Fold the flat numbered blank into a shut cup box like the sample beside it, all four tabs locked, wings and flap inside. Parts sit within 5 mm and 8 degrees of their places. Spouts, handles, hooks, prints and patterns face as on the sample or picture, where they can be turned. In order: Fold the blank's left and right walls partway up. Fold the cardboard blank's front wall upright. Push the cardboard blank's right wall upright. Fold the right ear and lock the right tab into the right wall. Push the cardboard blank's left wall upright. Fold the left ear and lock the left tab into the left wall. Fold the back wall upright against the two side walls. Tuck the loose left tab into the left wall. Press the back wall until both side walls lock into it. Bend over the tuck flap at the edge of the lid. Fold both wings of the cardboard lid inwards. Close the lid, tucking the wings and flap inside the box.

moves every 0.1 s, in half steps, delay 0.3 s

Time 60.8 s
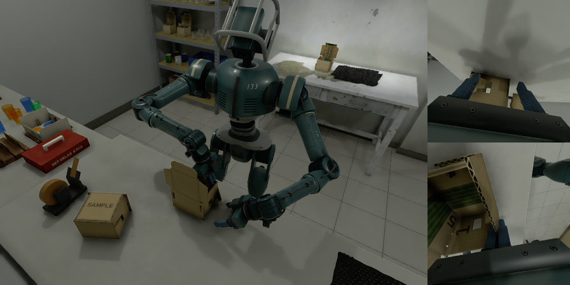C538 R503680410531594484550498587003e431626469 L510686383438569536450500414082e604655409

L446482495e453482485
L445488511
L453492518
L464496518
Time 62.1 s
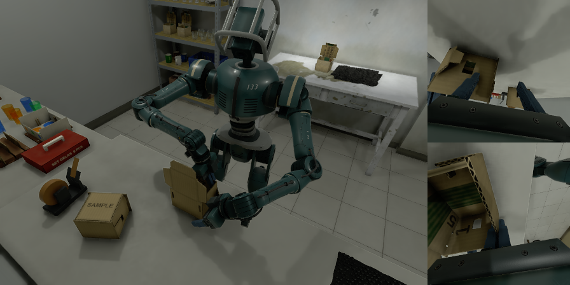C538 R502680410531594483551499586003e430626469 L491680380439570536450501413082e585651404

hold
hold
hold
L513498494
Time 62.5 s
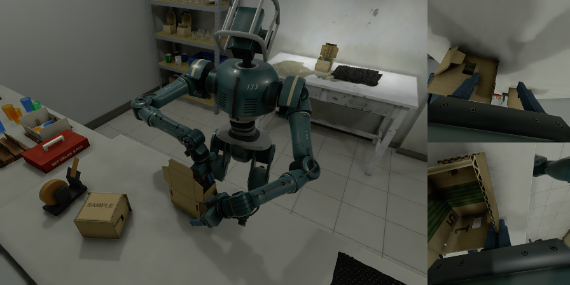C538 R502680410530594482553499585003e430626470 L489681381439571536449501414082e583651405

L543496479
L572506474
L582516482503496501500
L567526514501492502500
L541530542500488500500e578522524
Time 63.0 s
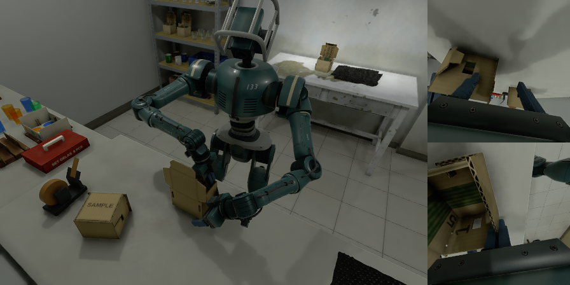C538 R503680410531594484551498586003e431626469 L493680379439570537449501414082e586651405

L506522539500480500500
L478512519502474499500
L470506506502470499500
L472504502500470500500
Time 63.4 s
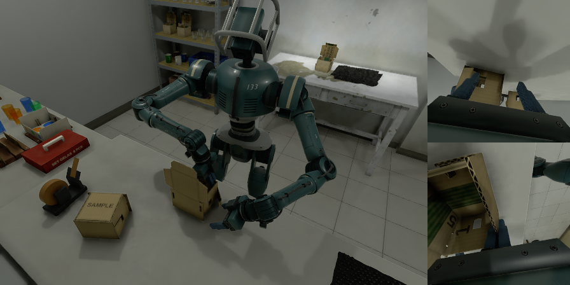C538 R503680410531594484550498586003e431626469 L507685381436569533454501411082e602655408

L477504507500470500500
L478502511500474500500
L483502511502484499500
hold
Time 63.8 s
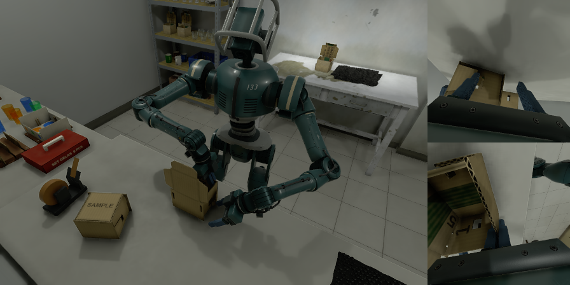C538 R503680410531594484550498587003e431626469 L502686383431569519474501403082e606657410

hold
L495502503500500500500
hold
hold
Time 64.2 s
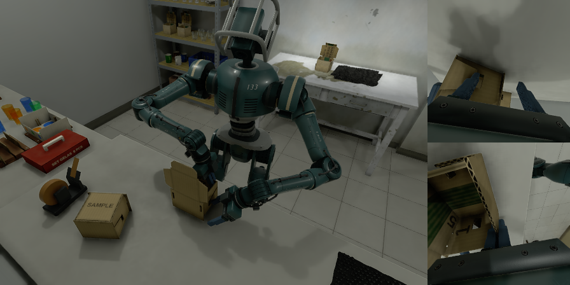C538 R503680410531594484550498587003e431626469 L500686385429570510487501401081e607657411

L514502497
L532502493
L530502492
L513502498
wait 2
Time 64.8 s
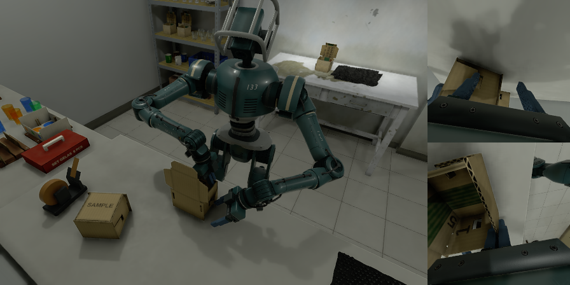C538 R503680410531594484550498587003e431626469 L505686383429569510487501401081e611657412

L525494515500514496460
L544484523498528492460
L521472512499530494460
L484466490499524494469
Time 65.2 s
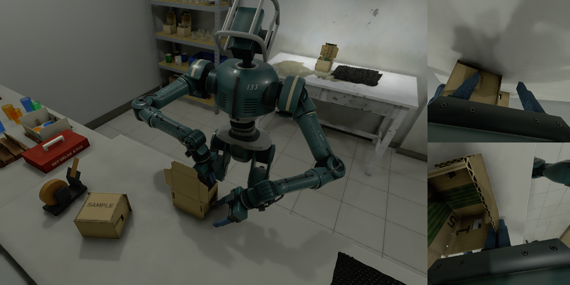C538 R503680410531594484550498587003e431626469 L505686383429570510487501401081e611657412

L460478491499520494500
L453492503499518494500
L455510517498514496500
L461522526499508498500
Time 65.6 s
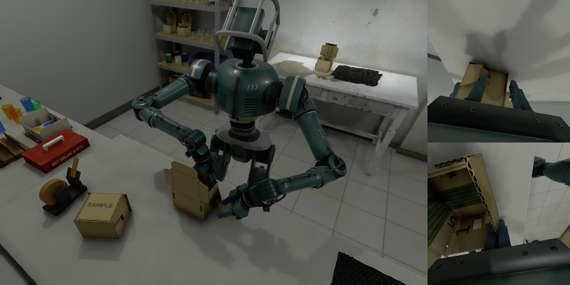C538 R503680410531594484550498587003e431626469 L507681385436574522468501405043e609653409

L471526523
L480522519
L489514510
hold
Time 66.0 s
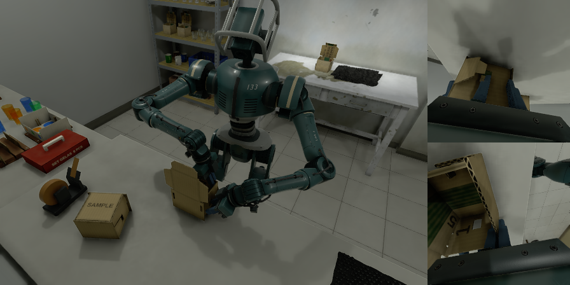C538 R503680410531594484550498587003e431626469 L498683389440575527460501408035e599654407

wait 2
L502500499
R504502500500496496510 L507500496
L507500496
hold
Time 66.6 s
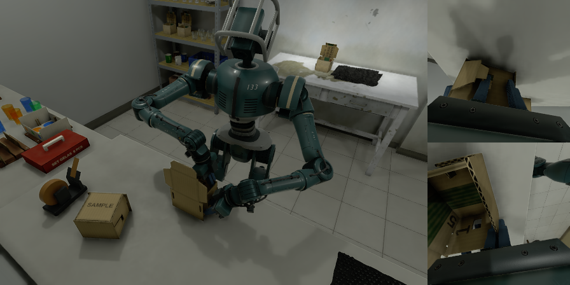C538 R503680410531594484551498586003e431626469 L497686390440576527461501408035e597655407

R500500500501500497500
R498500501
R493500504
R490500507
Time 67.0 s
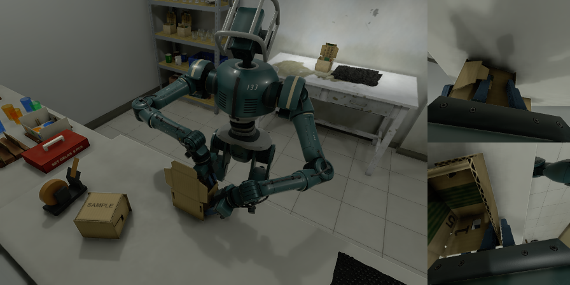C538 R503681410532593484549498587013e431627469 L498686390440575527460502408035e598655408

hold
hold
R500500500
R500500500500500500487
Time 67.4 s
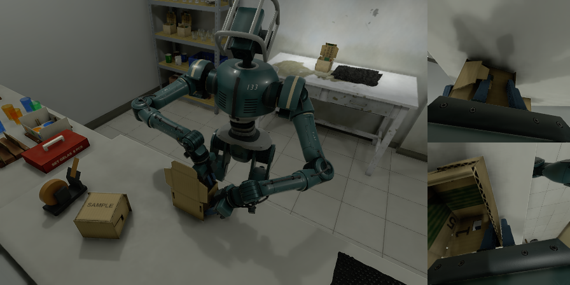C538 R502681411533593484549497587013e430627470 L498686390440575527460501408035e598655408

hold
hold
hold
R500502500
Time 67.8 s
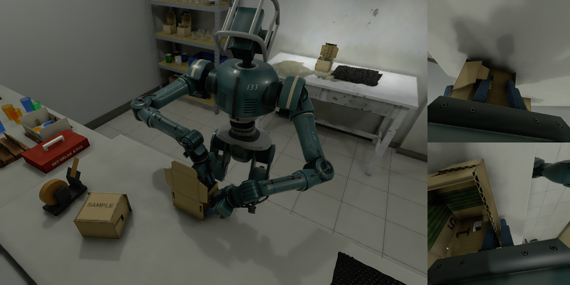C538 R502681411533593484549497587005e429627471 L498686390440575527460501408035e598655408

hold
L496500502
L489502505
L487502506
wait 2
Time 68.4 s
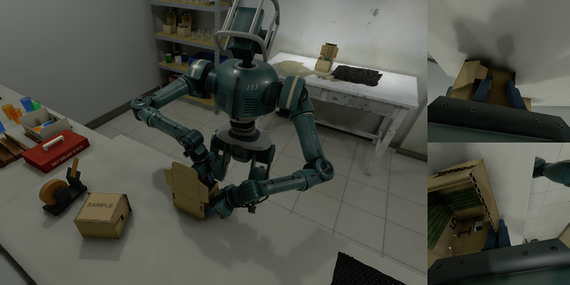C538 R502680411532593484550498587003e429627471 L498686390440575527460501408035e598655408

hold
L505484496e506488495
L515470486501502502500
L525464479
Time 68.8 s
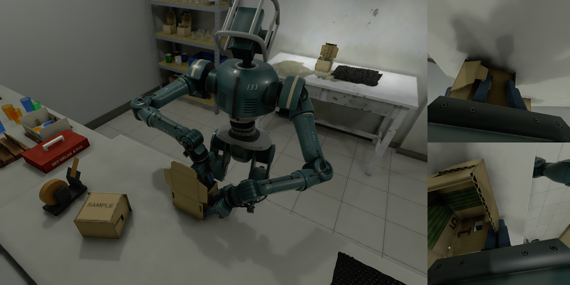C538 R501680411532593483550498586003e429627471 L497686390440576527461501408035e597655408

L530468474502502504540
L532488456504504507540
L535514445505506511540
L532532478506504513534
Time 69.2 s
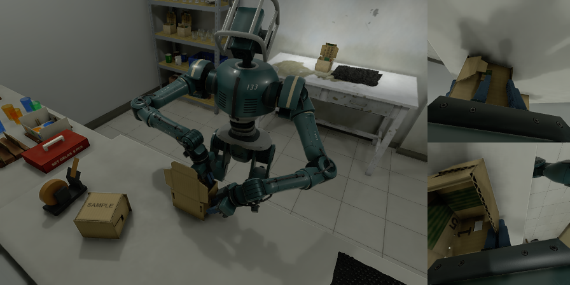C538 R501680411532593483550498587003e429627471 L501680387440575527460501408035e599652406

L519538520506500513500
L493528528505488511500
L476514514504478509500
L470506503501470506500
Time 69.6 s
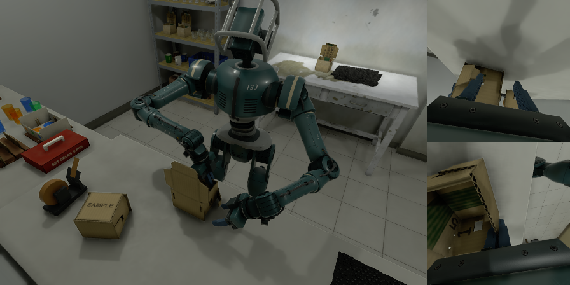C538 R502680411532593483550498587003e429627471 L507683381435569532457501410070e602653407

L474504502500468500500
L478504504499470498500
L480502505500472500500
L483500502500482500500
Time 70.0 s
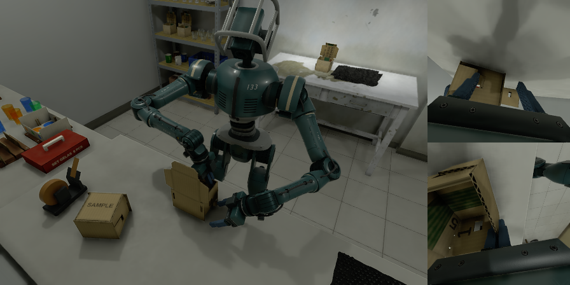C538 R502681411532593484549498587003e429627471 L503686383426564521473501404081e607658411

L482500500500492500500
L476500505500500500500
L470500512501506502500e477498493
L466502517501516502500
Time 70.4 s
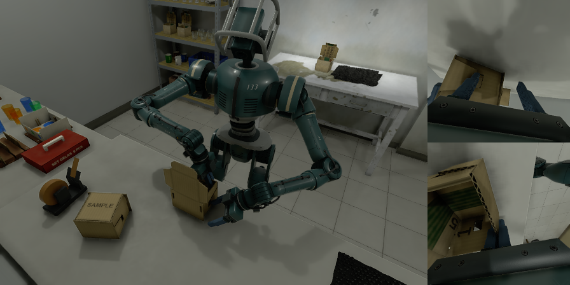C538 R501681411532593483550499586003e429627471 L500687384424565509489501401081e608659413

L462504523501528502500
L464504526501534502500
L466504530501536502500
L474504533503536501500
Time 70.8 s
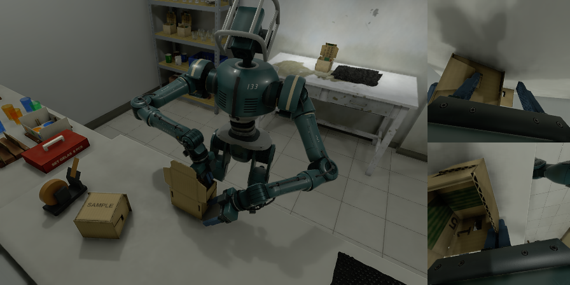C538 R500681411530594484551499586003e429626471 L496687385426565515480501402080e604659411

L481502534503534501500
L483502533503528501500
L484502532504522503500
L487502528504514503500
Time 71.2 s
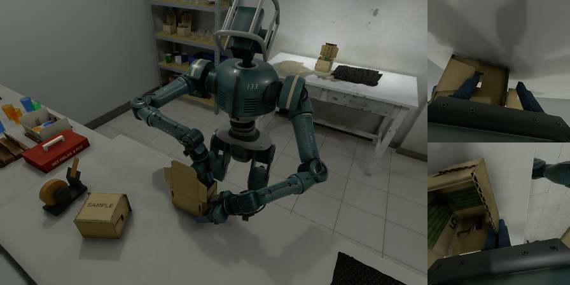C538 R501680412530594484551498586003e429626471 L491687388432565534456501410079e594658409

hold
hold
L492504529504504498506
L492504533504506498500
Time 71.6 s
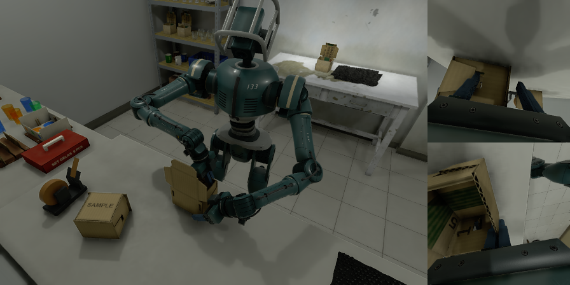C538 R501680412531594484551498586003e429626471 L490687390435564542446500416079e589657408

L492504533
L493504526
L496502502504496498500
L503500479503488496500
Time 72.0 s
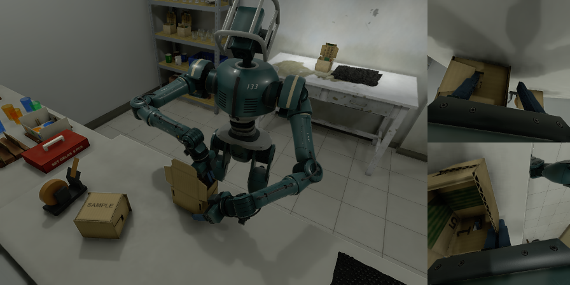C538 R501680413532593484551497586003e429626471 L491686390435564542445500416082e589657408

L513498472498488492500
L524492475495494489497
L538492473490500485500
L543494470489500483500
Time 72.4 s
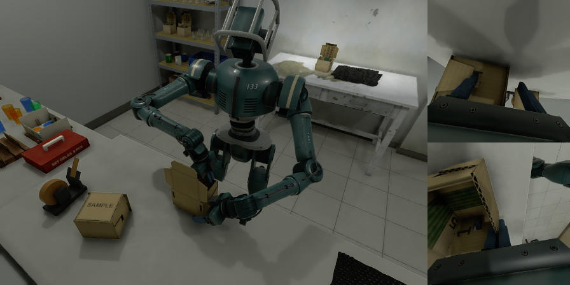C538 R502680411533593484550498587003e429626471 L492686387435565539450501413085e590657408

L530498479494500487500
L510498493
hold
hold
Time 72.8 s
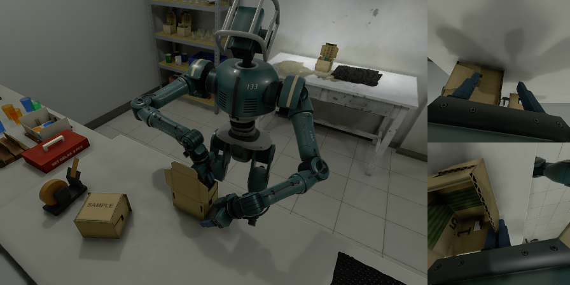C538 R502680411533593483550498587003e429626471 L499685382441573534451501413082e593653406

hold
L493482490501500502500
L485464483502500504500
L473458486502500504500e476476487
L467466496
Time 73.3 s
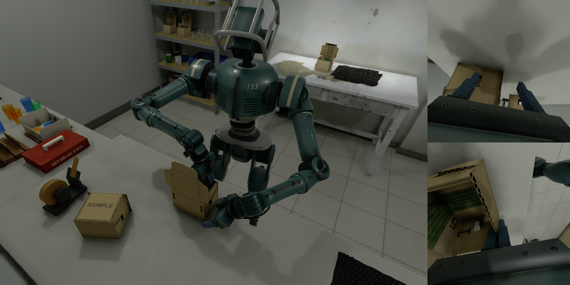C538 R502680411532593483550498587003e429626471 L499685381442574534451501413082e592652405

L466478503501500502500
L470492508
L482500504
L491500504
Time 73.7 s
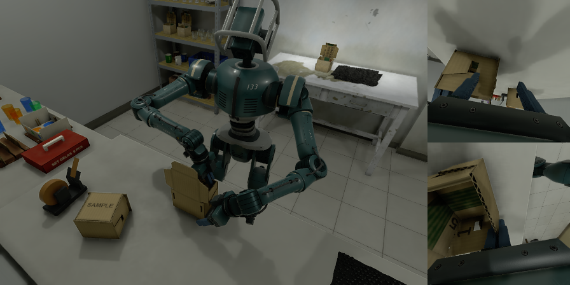C538 R502681411532593483550498587003e429627471 L494677379440572535451501413082e588648403

hold
hold
hold
L505494506504498507460
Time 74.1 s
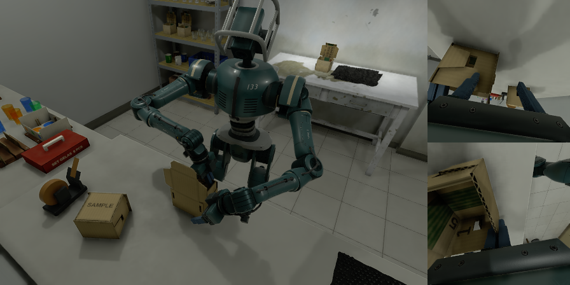C538 R501680411532593483550498586003e429627471 L491676380441572535450501413082e585648403

L515490508509498514460
L514494506507498510460
L507498501502498504460
L500500500500500500460
L500502500500500500460
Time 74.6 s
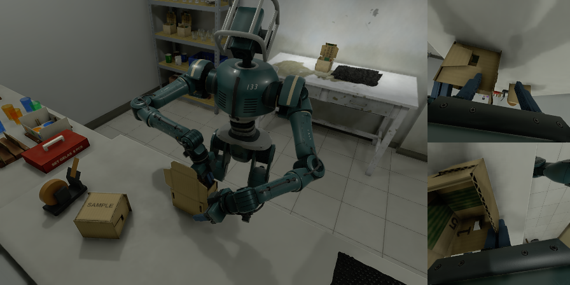C538 R501680411532593483550498587003e429627471 L492675381437568537450501413068e587649404

L500500500500500500460
hold
hold
hold
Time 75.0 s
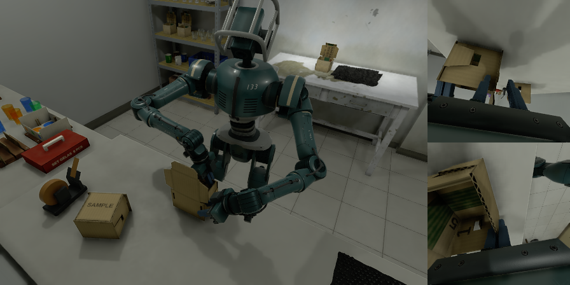C538 R502680411533593483550498587003e429627471 L493675381436567537451501413032e589650404

hold
hold
L496502493507500496500
L494502487514500493500
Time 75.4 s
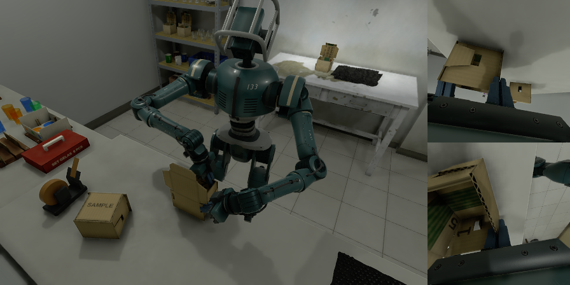C538 R502680411533593483550498587003e429627471 L493675381436567537451501413003e589650404

L493502486517500489500
L492504484517500489500
L492504484517500489500
L492504484517498489500
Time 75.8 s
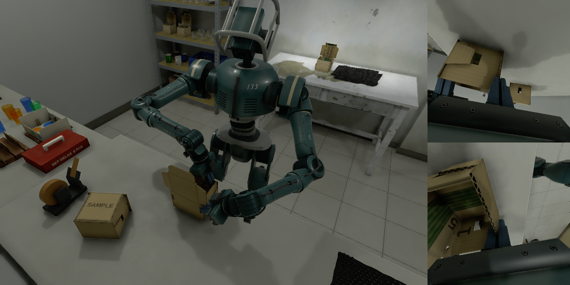C538 R502681411532593483550498587003e429627471 L493675380438566542450508413003e585649404

L492506484517498489500
L493504486517500489500
L494504492
hold
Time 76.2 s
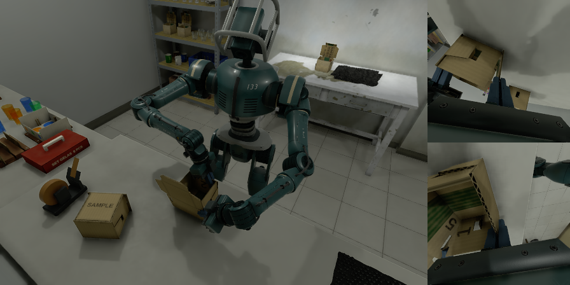C538 R502681411532593483549498587003e429627471 L491675377444564552452527416003e572643403

L499500498
hold
hold
L504498505487500506500
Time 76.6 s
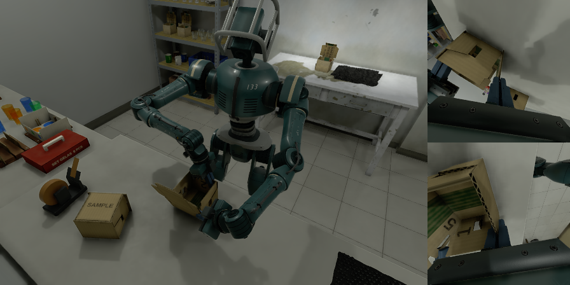C538 R502681411532593483550498587003e429627471 L490676376447563557453534418003e567640403

L508496512476500514500
L512496516472500516500
L511498517474500515500
L511498517476500514500e564520504
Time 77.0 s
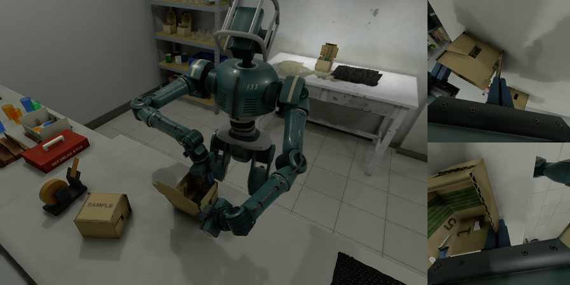C538 R501681411532593483550498587003e429627471 L490675377445564553452528417003e570642403

L511500519476500514500
L512500521485500510500
L513502522
L512502525
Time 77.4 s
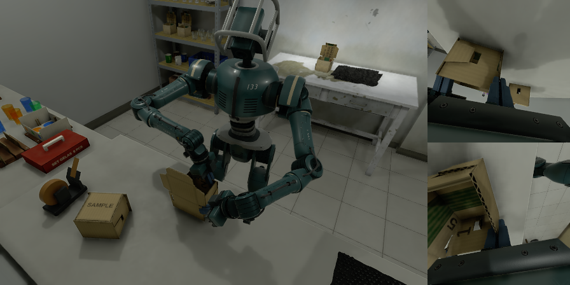C538 R502681411532593483549498587003e429627471 L493675380437567540451507413003e585648403

L511502528
L509502527
hold
hold
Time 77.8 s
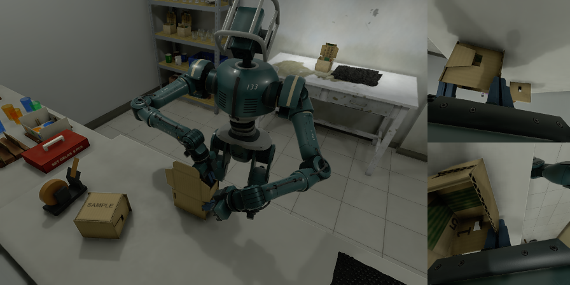C538 R503681412533593484548498588003e429627471 L495674383434567535453500412003e593651405

hold
L495502507
L488502497
L486502489
L488502488502504499511
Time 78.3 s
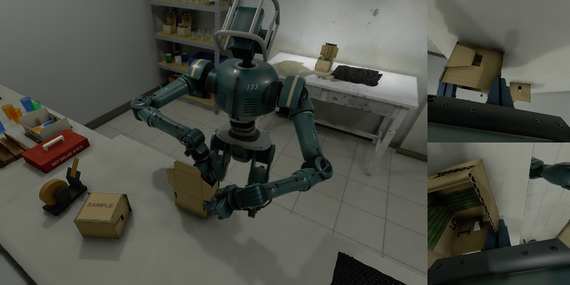C538 R503681413533593485547498588003e429627471 L496674384434567534454499411003e595651405

L493502490
hold
hold
L502498499502498499500
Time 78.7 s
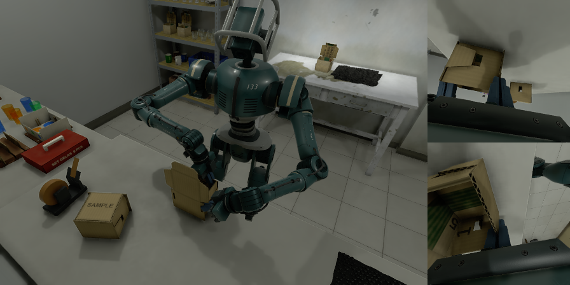C538 R502680411533593484549498587003e429627471 L494675382436567537451501413006e590650404

L517492498503490501500
L532482502503482501487
L525472515503474501500
L505466529504468503500
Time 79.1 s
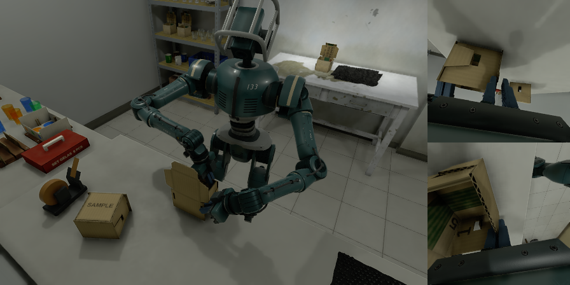C538 R502680411533593484549498587003e429627471 L493675381436567537451501413014e589650404

L487466537504472503500
L478472537504478503500e516496501
L473480531503486501500e500492496
L477488520
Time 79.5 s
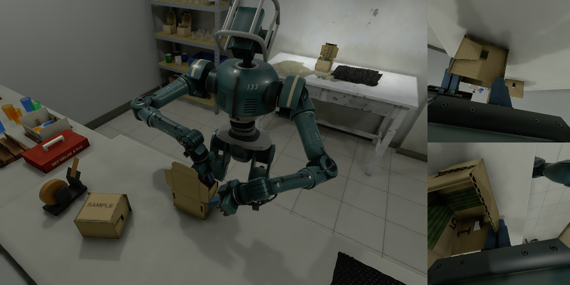C538 R502680411533593484549498587003e429627471 L497668385428565524470503405000e602651406

L485494510
L495498503500500500500
hold
L500500500
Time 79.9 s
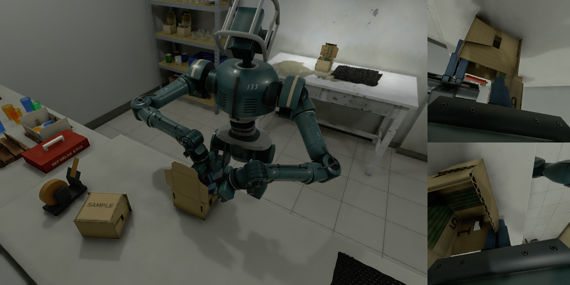C538 R502680411533593484549498587003e429627471 L493664391426564519479504402000e601650406

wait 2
L494508505
L489516510498498501500
L491522509
L495524504
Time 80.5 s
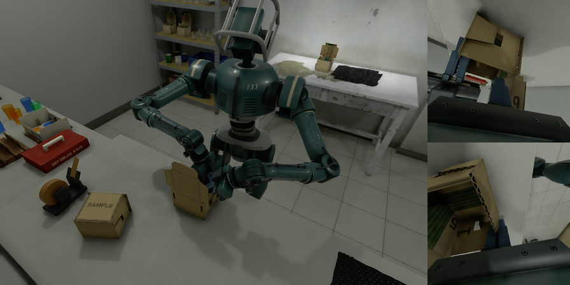C538 R502680411533593484549498587003e429627471 L492664391426565519479504402000e601650405

L502518499
L510508493
L514502491
L514502491
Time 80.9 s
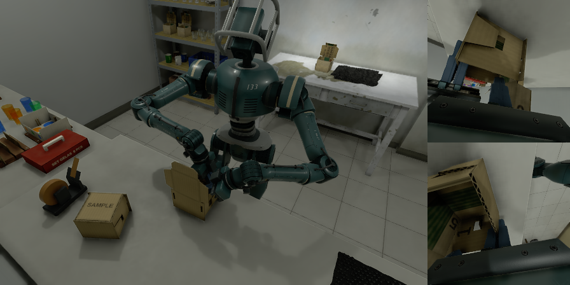C538 R502680411533593484549498587003e429627471 L490668393425564518480503402000e600652406

hold
L505502496500500500500
hold
hold
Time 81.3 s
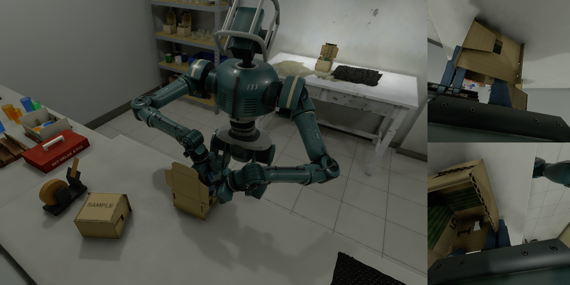C538 R502681411533593484549498587003e429627471 L492669392425564518479503402000e602652407

L504488498
L505476496500500500518
L518480487500504500500
L532498475499508498500
L537512466497514499500
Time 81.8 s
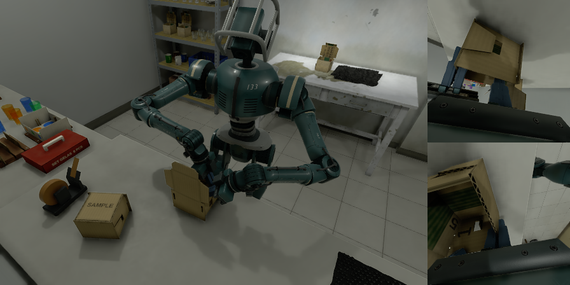C538 R502681411533593484549498587003e429627471 L493668392425564518479503402000e603652407

L529522464497520499500
L517530463496526497500
L506532466496528497500
L486530476496526497500
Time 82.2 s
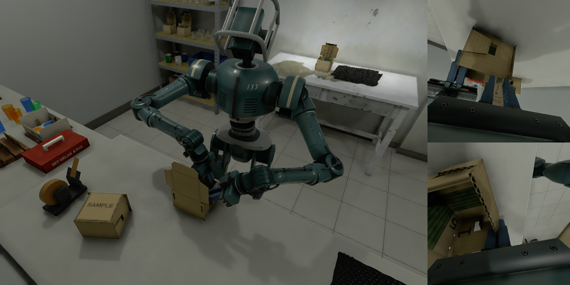C538 R502681411533593484549498587003e429627471 L499667387427565521474502404018e605651407

L469524486497520499500
L468512498497512499500
L478504504
L484500508
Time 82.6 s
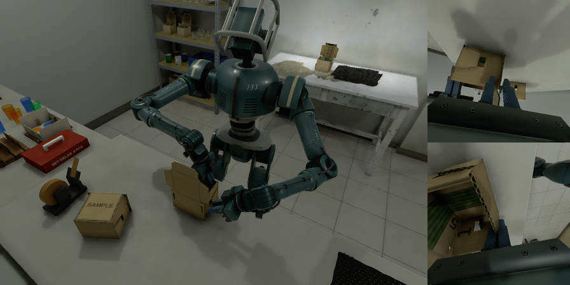C538 R502680411533593484549498587003e429627471 L500673380433566534456501410018e597650405

L486500507
L491500504
L496500502
hold
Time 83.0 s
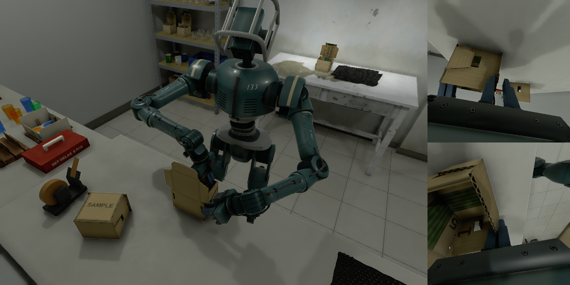C538 R502680411533593484549498587003e429627471 L495675381435567537451500413018e590650404

L498500501500500500482
hold
hold
hold
